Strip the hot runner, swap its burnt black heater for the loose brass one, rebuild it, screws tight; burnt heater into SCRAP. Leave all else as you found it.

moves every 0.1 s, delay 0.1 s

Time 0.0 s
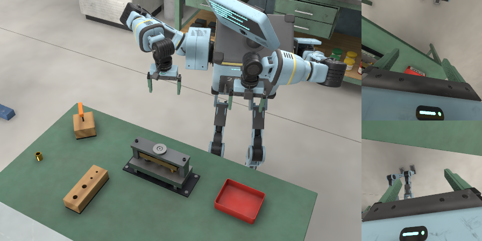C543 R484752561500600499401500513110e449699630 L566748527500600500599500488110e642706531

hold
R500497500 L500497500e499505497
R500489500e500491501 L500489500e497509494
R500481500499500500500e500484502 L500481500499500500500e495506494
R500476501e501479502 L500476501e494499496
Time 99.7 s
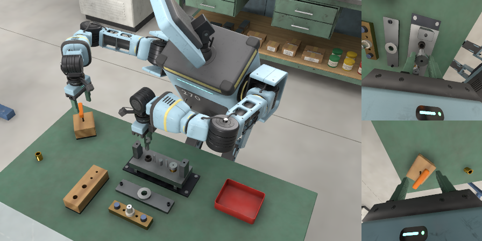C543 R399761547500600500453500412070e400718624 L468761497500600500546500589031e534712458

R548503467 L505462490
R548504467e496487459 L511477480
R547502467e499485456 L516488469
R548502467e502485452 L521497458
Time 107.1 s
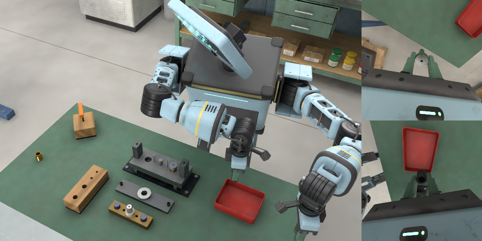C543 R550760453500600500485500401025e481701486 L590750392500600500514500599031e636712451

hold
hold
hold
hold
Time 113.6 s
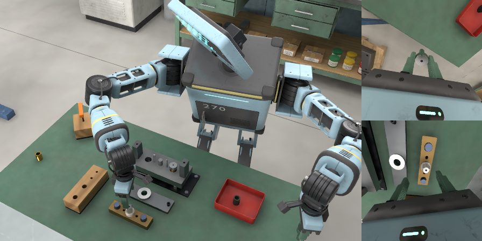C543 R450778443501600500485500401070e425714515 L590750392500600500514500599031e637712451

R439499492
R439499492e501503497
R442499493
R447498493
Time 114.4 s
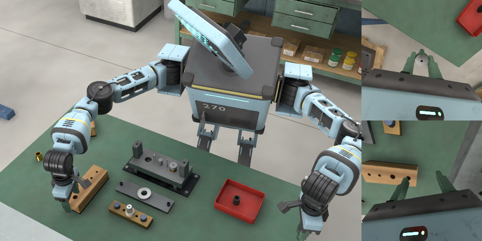C543 R403777439500600500485500401070e427720512 L590750392500600500514500599031e637712451

hold
hold
hold
hold
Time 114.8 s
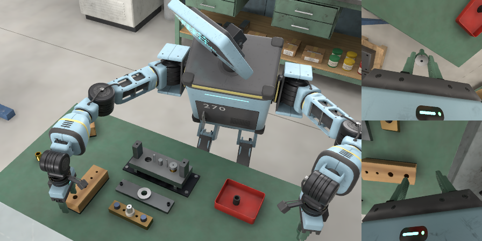C543 R402777439500600500485500401070e428720511 L590750392500600500514500599031e637712451

B500499497
B500495487
B499488471
B498482455
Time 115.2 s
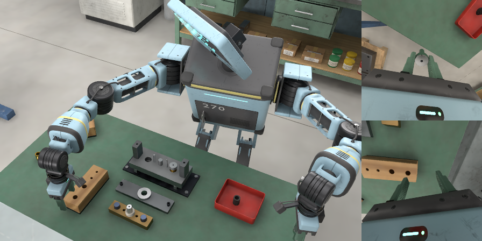C543 R398777443500600500483500402070e426720513 L585750391500600500517500599031e634712450

B498477444
B498474437
B498473435
B498475437
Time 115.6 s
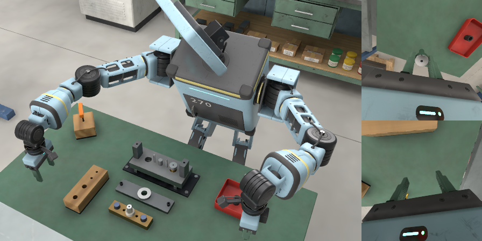C543 R369777477500600500465500406070e411720539 L544750394500600500534500594031e606712443

B498478445
B498483457
B499489473
B500496489
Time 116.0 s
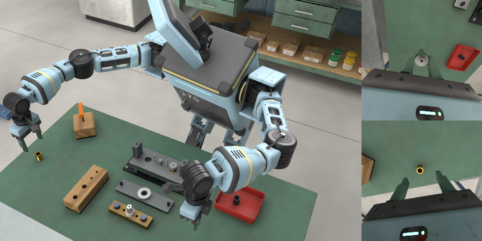C543 R349777511501600500451500413070e400720568 L509750402501600500548500588031e575712440

hold
hold
hold
hold
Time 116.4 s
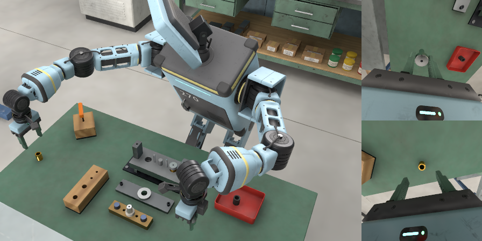C543 R349777512500600500451500413070e399720571 L508750401500600500549500587031e572712440

hold
hold
hold
hold
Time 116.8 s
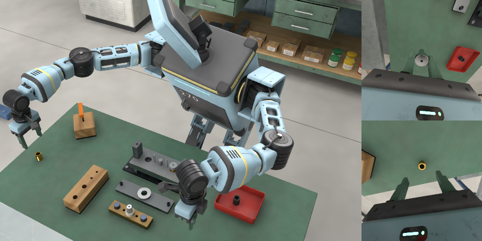C543 R349777513500600500451500413070e399720571 L508750402500600500549500587031e572712440

R500500500
R500500499
R502500495
R504500491
R503500493
R501500497
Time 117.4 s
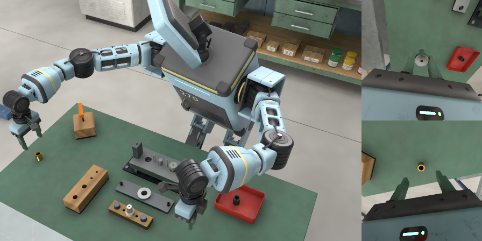C543 R350777511500600500451500413070e400720569 L508750402500600500549500587031e572712440

hold
hold
hold
R499509504500500501478
R498518507
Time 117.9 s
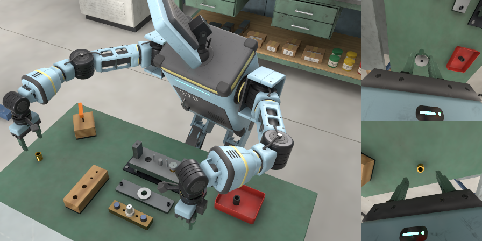C543 R350777510500600500451500413070e400720568 L508750402500600500549500587031e572712440

R497527506
R499532502
R500533501
R500528500
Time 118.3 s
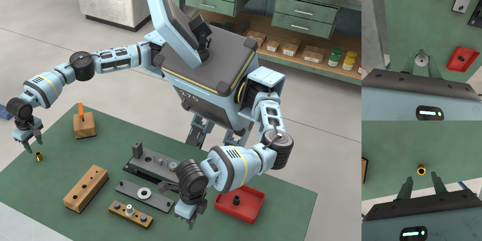C543 R349788512500600500451500413048e399726570 L508750402500600500549500587031e572712440

R500521500
R500515500
R500508500
hold
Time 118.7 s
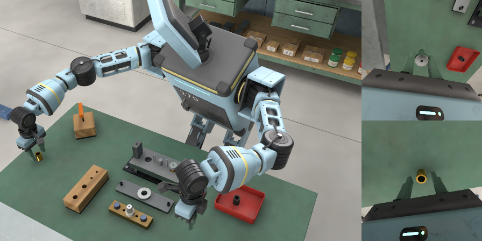C543 R349798512500600500451500413048e400731569 L508750402500600500549500587031e572712440

hold
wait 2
R500500500500500500473
hold
hold
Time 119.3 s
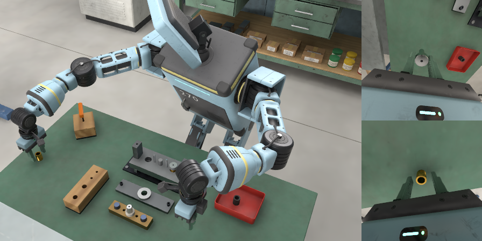C543 R349799512499600500451500413044e400731569 L508750402500600500549500587031e572712440

hold
hold
hold
R500493500500500500495
R500481500e499486502
